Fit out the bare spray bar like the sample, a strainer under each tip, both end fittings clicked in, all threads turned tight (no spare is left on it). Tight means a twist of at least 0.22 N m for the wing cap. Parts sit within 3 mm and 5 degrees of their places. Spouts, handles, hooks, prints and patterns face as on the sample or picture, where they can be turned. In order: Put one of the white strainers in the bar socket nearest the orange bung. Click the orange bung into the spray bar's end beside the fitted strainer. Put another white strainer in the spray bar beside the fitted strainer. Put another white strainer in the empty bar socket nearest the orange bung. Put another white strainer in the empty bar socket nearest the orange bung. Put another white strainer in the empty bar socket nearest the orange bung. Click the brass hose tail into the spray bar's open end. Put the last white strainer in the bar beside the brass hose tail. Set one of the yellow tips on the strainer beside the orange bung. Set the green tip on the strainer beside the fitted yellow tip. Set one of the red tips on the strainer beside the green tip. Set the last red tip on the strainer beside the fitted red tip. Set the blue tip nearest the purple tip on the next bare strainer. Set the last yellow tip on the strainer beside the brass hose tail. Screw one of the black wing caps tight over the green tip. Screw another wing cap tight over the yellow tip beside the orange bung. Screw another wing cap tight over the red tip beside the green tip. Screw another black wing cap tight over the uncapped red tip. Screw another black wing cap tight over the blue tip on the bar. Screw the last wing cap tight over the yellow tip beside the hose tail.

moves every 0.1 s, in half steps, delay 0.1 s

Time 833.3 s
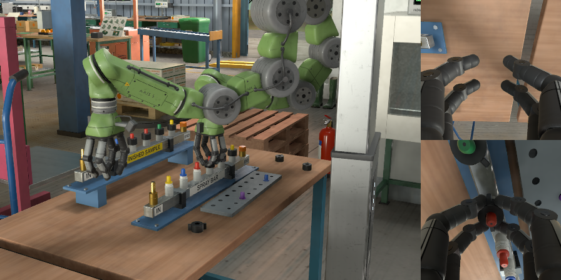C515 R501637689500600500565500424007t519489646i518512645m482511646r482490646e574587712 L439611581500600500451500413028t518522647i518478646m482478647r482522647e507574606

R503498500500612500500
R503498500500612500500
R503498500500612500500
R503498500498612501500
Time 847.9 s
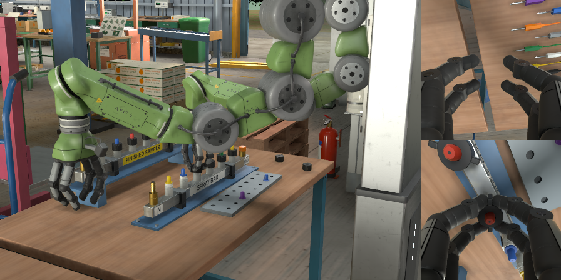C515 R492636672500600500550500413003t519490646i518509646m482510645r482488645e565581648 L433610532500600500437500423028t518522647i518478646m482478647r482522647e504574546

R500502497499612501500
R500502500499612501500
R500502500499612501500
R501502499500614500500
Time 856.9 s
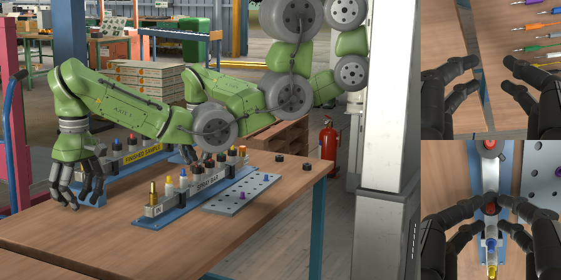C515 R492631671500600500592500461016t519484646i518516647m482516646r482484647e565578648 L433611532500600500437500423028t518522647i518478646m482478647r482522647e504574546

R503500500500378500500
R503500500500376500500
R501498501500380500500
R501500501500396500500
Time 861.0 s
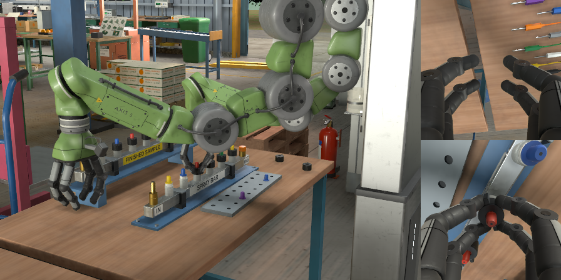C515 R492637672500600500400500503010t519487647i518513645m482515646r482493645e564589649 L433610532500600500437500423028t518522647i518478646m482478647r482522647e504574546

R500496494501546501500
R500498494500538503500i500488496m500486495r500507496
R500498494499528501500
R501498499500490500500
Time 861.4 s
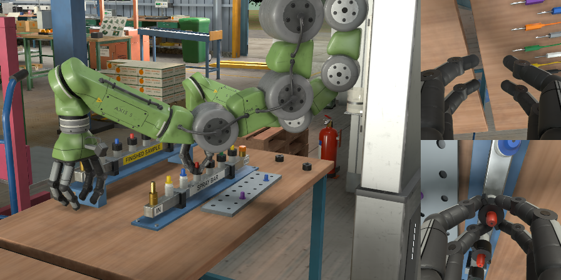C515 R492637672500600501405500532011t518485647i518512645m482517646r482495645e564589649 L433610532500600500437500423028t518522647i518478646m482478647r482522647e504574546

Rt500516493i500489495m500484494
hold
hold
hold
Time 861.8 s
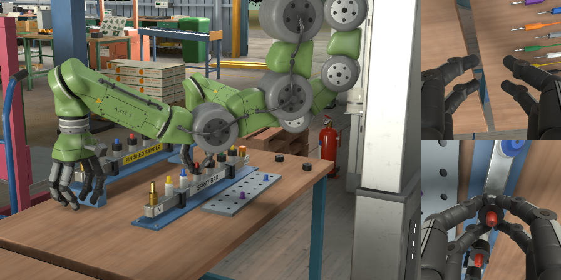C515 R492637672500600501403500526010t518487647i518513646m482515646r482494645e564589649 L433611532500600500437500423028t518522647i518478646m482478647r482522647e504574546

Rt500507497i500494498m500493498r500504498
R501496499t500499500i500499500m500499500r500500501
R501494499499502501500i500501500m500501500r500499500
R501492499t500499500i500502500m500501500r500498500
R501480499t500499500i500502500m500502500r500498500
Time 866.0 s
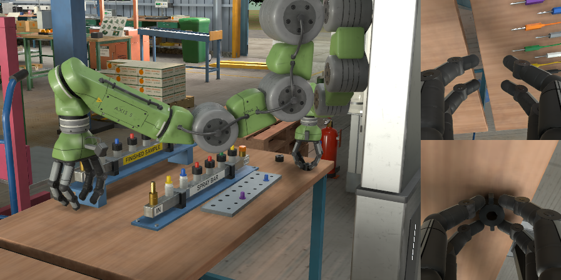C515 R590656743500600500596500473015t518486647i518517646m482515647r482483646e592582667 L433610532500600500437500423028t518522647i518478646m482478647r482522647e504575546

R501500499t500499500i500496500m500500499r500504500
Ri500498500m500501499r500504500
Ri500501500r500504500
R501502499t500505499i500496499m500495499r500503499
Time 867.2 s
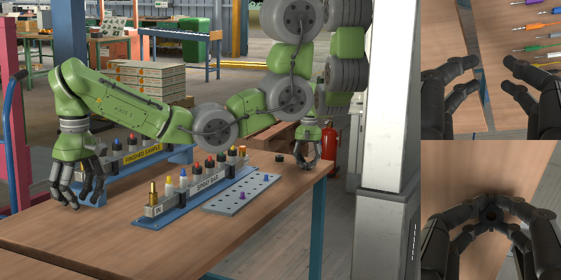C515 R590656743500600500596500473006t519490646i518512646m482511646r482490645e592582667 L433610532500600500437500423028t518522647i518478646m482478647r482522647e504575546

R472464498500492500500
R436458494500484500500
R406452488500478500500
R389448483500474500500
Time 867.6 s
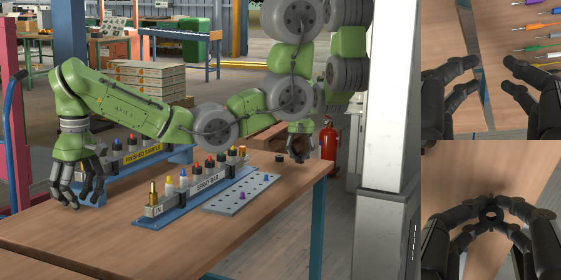C515 R580648742500600500598500481006t519490646i518512646m482511646r482490645e591581666 L433610532500600500437500423028t518522647i518478646m482478647r482522647e504575546

R385450473499472501500
R386450463499472501500
R390450456499472501500
R391448449499472501500
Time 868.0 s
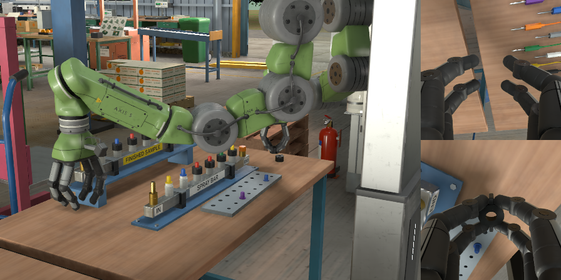C515 R556638736501600500600499501005t519490646i518512646m482511646r482490645e585578664 L433611532500600500437500423028t518522647i518478646m482478647r482522647e504575546

R395450441499472501500
R400450437499472501500
R401458430499472501500
R404474421499472501500
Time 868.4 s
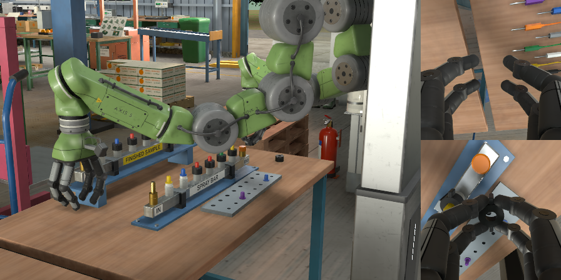C515 R534627724501600501598499521005t519490646i518512646m482511646r482490645e579574662 L433611532500600500437500423028t518522647i518478646m482478647r482522647e504575546

R408490414499472501500
R412498404499470501500
R417500399499470501500
R426500396499470501500
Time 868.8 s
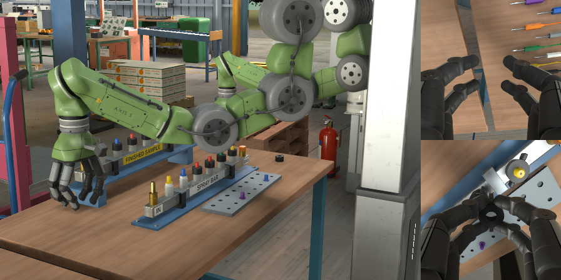C515 R514625705501600501591499542005t519490646i518512646m482511646r482490645e573573657 L433611532500600500437500423028t518522647i518478646m482478647r482522647e504575546

R431500393499470501500
R434500390499470501500
R435500388499470501500
R435500388499470501500
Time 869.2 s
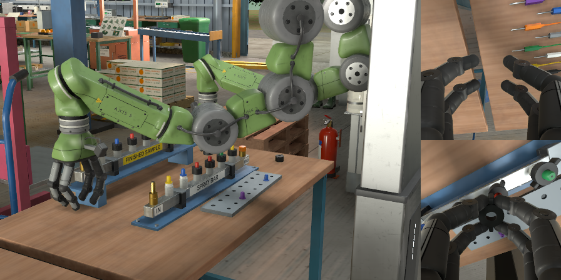C515 R498625682501600501580499560005t519490646i518512646m482511646r482490645e569573651 L433611532500600500437500423028t518522647i518478646m482478647r482522647e504575546

R437500392497470503500
R440500401497472503500
R452498420499478501500
R468500444499486501500
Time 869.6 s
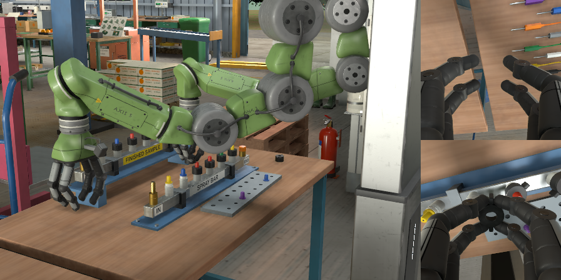C515 R485625660500600501565499576005t519490646i518512646m482511646r482490645e562572646 L433611532500600500437500423028t518522647i518478646m482478647r482522647e504575546

R484500471499492501500
R496500490
hold
hold
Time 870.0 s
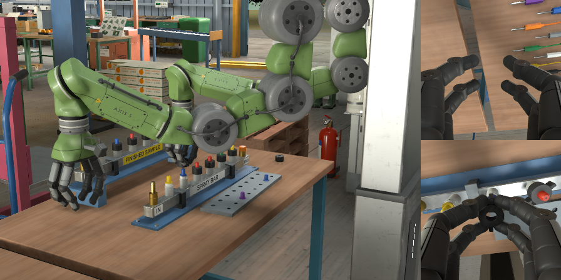C515 R481626654500600500561499579005t519490646i518512646m482511646r482490645e558572644 L433611532500600500437500423028t518522647i518478646m482478647r482522647e504575546

hold
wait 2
R504498501
hold
R503498503
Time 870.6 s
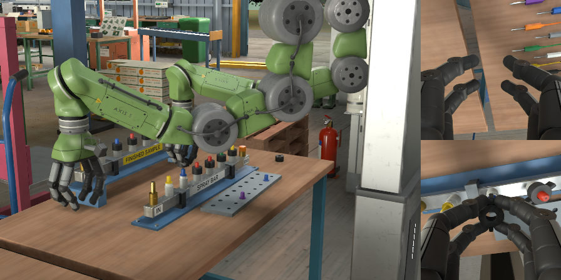C515 R481626654500600500561500579005t519490646i518512646m482511646r482490645e558572644 L433611532500600500437500423028t518522647i518478646m482478647r482522647e504575546

R503498503
hold
hold
R503506500
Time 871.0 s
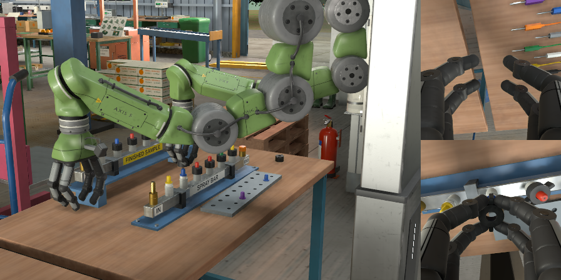C515 R482625655500600500561500579005t519490646i518512646m482511646r482490645e558572644 L433611532500600500437500423028t518522647i518478646m482478647r482522647e504575546

R506516500
R506524500
R504526501
R501528501
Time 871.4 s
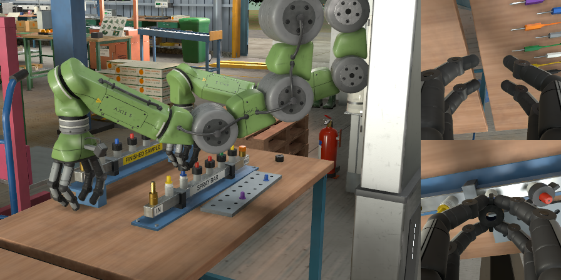C515 R482630655500600500561500579005t519490646i518512646m482511646r482490645e559574644 L433611532500600500437500423028t518522647i518478646m482478647r482522647e504575546

R501528501
R503526500
R503520500499504501500
R503510500499522501500
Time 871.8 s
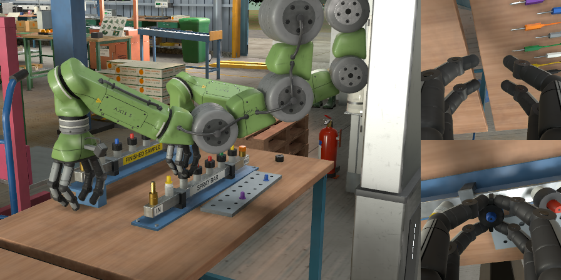C515 R482635655500600500562500579005t519491646i518512645m482511646r482490645e559576644 L433611532500600500437500423028t518522647i518478646m482478647r482522647e504575546

R503504500500544500500
R503504500500574500500
R503504500500598500500
R503504500499608499500
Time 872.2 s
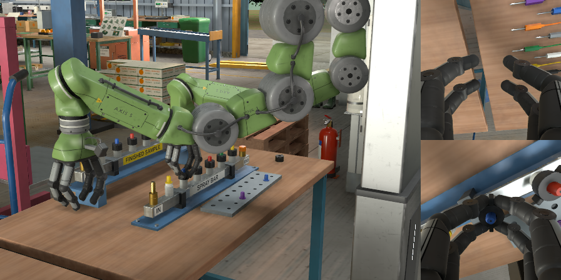C515 R482636655500600500587500549004t519491646i518511645m482511645r482490645e559577644 L433611532500600500437500423028t518522647i518478646m482478647r482522647e504575546

R503504500499610499500
R503504500500610500500
R504502498500610500500
R504502498499610501500
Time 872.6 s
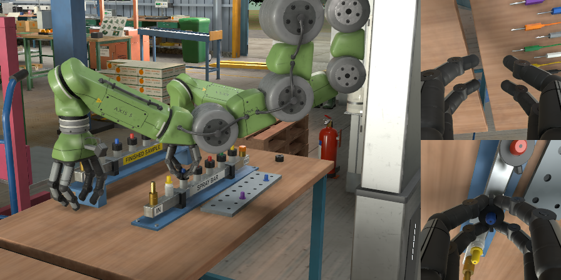C515 R482636655500600501596500472004t519491646i518511645m482511645r482490645e558580644 L433611532500600500437500423028t518522647i518478646m482478647r482522647e504575546

R501504499497610500500
R501502499499610499500
R503502497500610500500
R503504497500610500500
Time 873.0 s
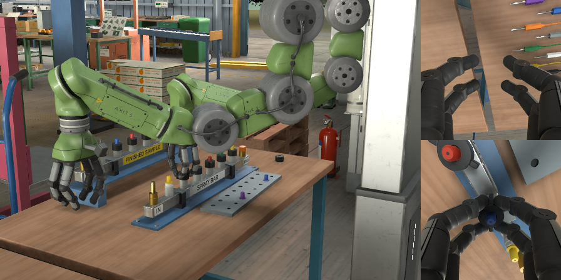C515 R482636655500600500539500408004t519491646i518511645m482511645r482490645e558583644 L433611532500600500437500423028t518522647i518478646m482478647r482522647e504575546

R501502499499610501500
R501502499497610500500
R503502500497610500500
R501502499500610500500
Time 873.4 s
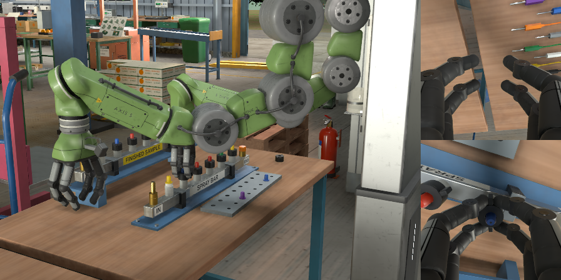C515 R482636655500600500471500404004t519491646i518511645m482510645r482489645e558585644 L433611532500600500437500423028t518522647i518478646m482478647r482522647e504575546

R501502499500610500500
R501502499500612500500
R503502500499610501500
R504502498499610501500
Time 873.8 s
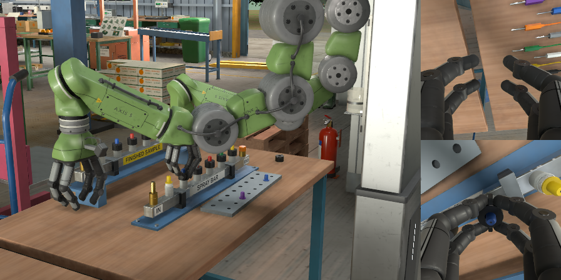C515 R482636655500600500412500453004t519490646i518511645m482510645r482489645e557587644 L433611532500600500437500423028t518522647i518478646m482478647r482522647e504575546

R503502497499610501500
R501502499499610499500
R503502497499606499500
R503502497500588500500
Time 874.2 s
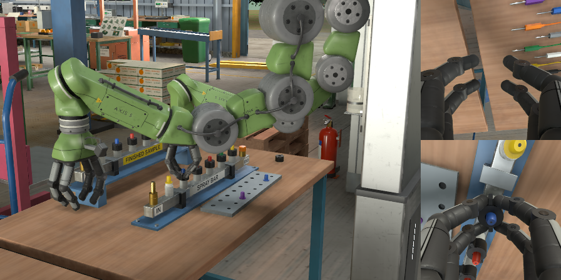C515 R482636655500600500404500529004t519490646i518511645m482510645r482489645e557588644 L433611532500600500437500423028t518522647i518478646m482478647r482522647e504575546

R503502497500566500500
R501502499499536501500
R501502499499514501500
hold
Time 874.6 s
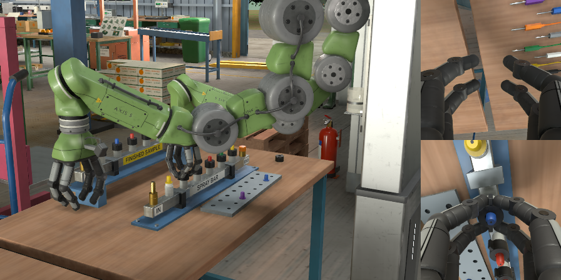C515 R482636655500600500423500564004t519491646i518511645m482510645r482489645e557589644 L433611532500600500437500423028t518522647i518478646m482478647r482522647e504575546

hold
R501500499r500513495
Rt499506497i500491497m500491496r500509497
R503498497t499499500i500499500m500499500r500501500
R503494497500498500500t499494500i500505501m500505501r500496501
R501484499500488500500t499494500i500505501m500505501r500495501
R501474499500474500500t499494501i500504501m500505501r500495501
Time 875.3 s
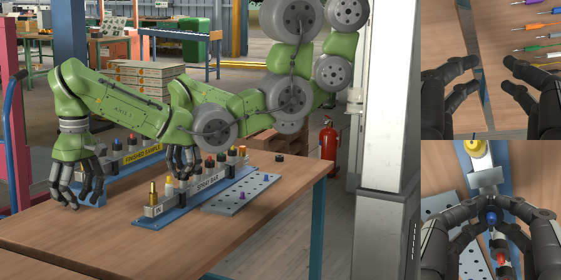C515 R482636655500600500423500563011t519487646i518514646m482513646r482487646e557589644 L433611532500600500437500423028t518522647i518478646m482478647r482522647e504575546

R501468499500446500500i500503501r500496501
R504476498500418500500t500500501i500501500
R504486501500396500500t500501500m500499500r500501500
R503494503500384500500i500499500m500499500r500501500
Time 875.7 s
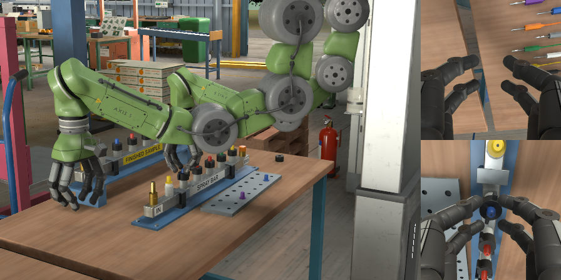C515 R482631654500600500405500532018t518483647i518517647m482517647r482483647e557587644 L433611532500600500437500422028t518522647i518478646m482478647r482522647e504575546

R503500503501378499500
R501500501500378500500
R503498500500378500500
R503498500501378501500
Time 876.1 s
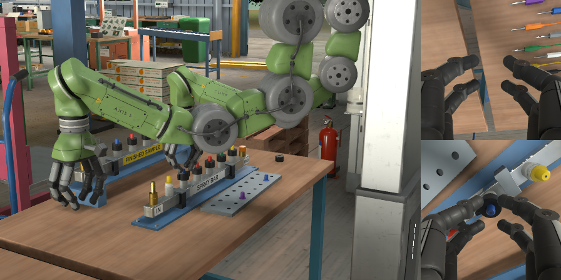C515 R482630655500600500414500449016t518484647i518516647m482516647r482484647e557585644 L433611532500600500437500423028t518522647i518478646m482478647r482522647e504575546

R503498500501378501500
R503498500500378500500
R501498501500378500500
R503500500500378500500
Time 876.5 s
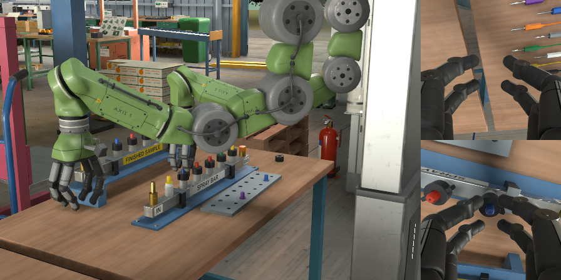C515 R482630655500600500485500401016t518484647i518516647m482516647r482484647e557583644 L433611532500600500437500423028t518522647i518478646m482478647r482522647e504575546

R503498500500378500500
R503498500500380500500
R501498501501378501500
R503500500501378501500
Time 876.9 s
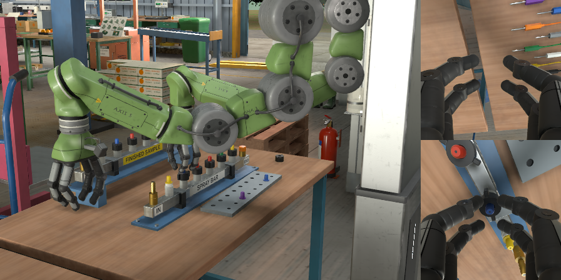C515 R482630655500600500567499426016t518484647i518516647m482516647r482484647e557580644 L433611532500600500437500423028t518522647i518478646m482478647r482522647e504575546

R504500501500378500500
R503498500500378500500
R503498503500378500500
R503500500500382500500
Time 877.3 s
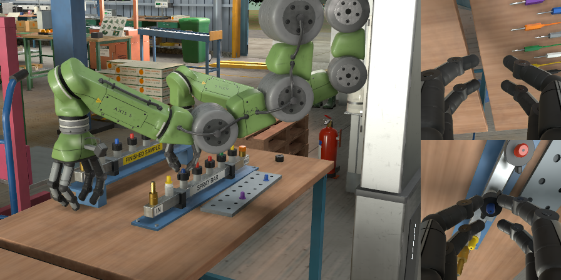C515 R482630655500600500600500505016t518484647i518516647m482516647r482484647e558577644 L433611532500600500437500423028t518522647i518478646m482478647r482522647e504575546

R501500501499396501500
R503504500499418501500
R504520501501454501500
R503534500501486501500
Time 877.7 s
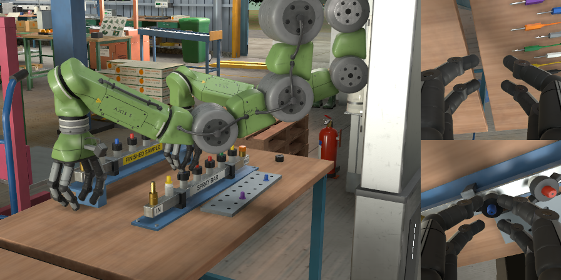C515 R482631655500600500570500571016t518484647i518516647m482516647r482484647e558574644 L433611532500600500437500423028t518522647i518478646m482478647r482522647e504575546

R503530500500520500500
R503516500499550501500
R503506500499582501500
R503500500500606500500
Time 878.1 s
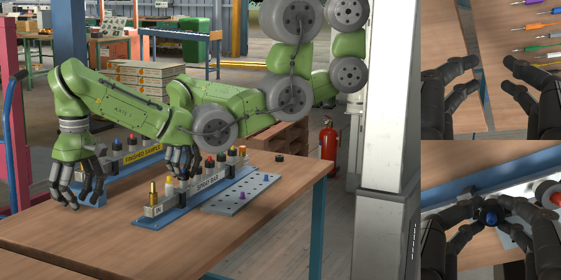C515 R482637655500600500581500559016t518484647i518516647m482516647r482484647e559578644 L433611532500600500437500423028t518522647i518478646m482478647r482522647e504575546

R503498500500616500500
R503498500500616500500
R503498500500618500500
R503498500500618500500
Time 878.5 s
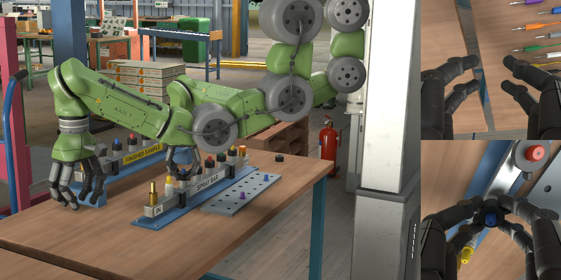C515 R482637655500600500600500491016t518484647i518516647m482516647r482484647e559580644 L433611532500600500437500423028t518522647i518478646m482478647r482522647e504575546

R503498500499618501500i500501499
R503498500499618501500
R503498500500618500500
R503498500499618499500
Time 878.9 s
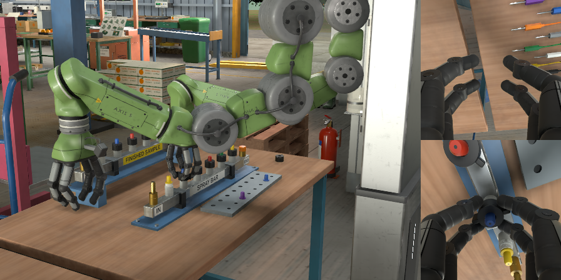C515 R482637655500600500558500419016t518484647i518515646m482516647r482484647e559583644 L433611532500600500437500423028t518522647i518478646m482478647r482522647e504575546

R503500500499618499500
R503500500500618500500i500501501
R503498500500618500500i500501501r500501500
R503498500499618501500
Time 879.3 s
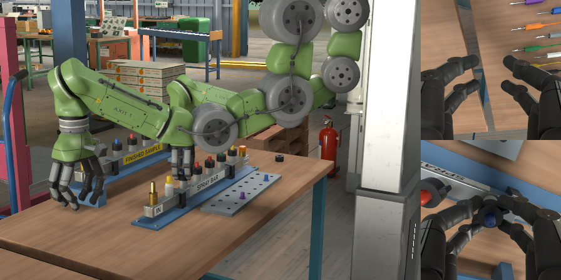C515 R482637655500600500477500403016t518483647i518516646m482516647r482483647e558585644 L433611532500600500437500423028t518522647i518478646m482478647r482522647e504575546

R501500501500618500500
R503500500500618500500
R503498500500620500500r500501499
R503498500499618501500
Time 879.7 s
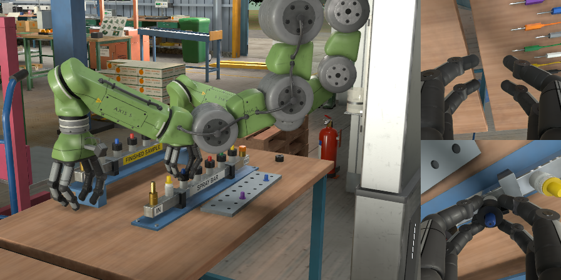C515 R482637655500600500411500454017t518484647i518516647m482516647r482484647e558587644 L433611532500600500437500423028t518522647i518478646m482478647r482522647e504575546

R503498500499618501500
R503498500500614500500
R503498500500594500500
R503496500500564500500
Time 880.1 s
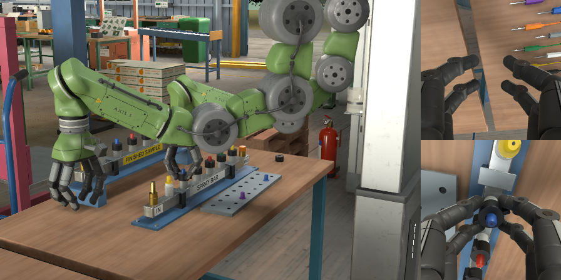C515 R482637655500600500411500545017t518484647i518517647m482516647r482484646e557589644 L433611532500600500437500423028t518522647i518478646m482478647r482522647e504575546

R503484500500510500500i500499500
R503470500500458500500
R503468500500416500500
R503476500500390500500r500500501
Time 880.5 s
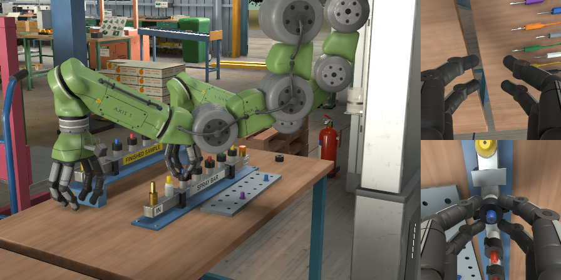C515 R482634655500600500412500548016t518484647i518516647m482516647r482484646e557588644 L433611532500600500437500423028t518522647i518478646m482478647r482522647e504575546

R501484501500380500500
R503494503500378500500
R503498503500378500500
R503500500500378500500
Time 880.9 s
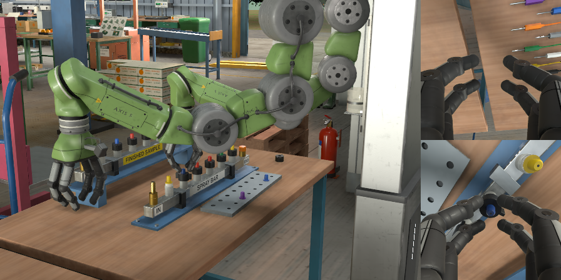C515 R482630655500600500409500458016t518484647i518516647m482516647r482484647e557585644 L433611532500600500437500423028t518522647i518478646m482478647r482522647e504575546

R503498500500378500500
R503498500500376500500
R503498500501378501500
R501500501501378501500
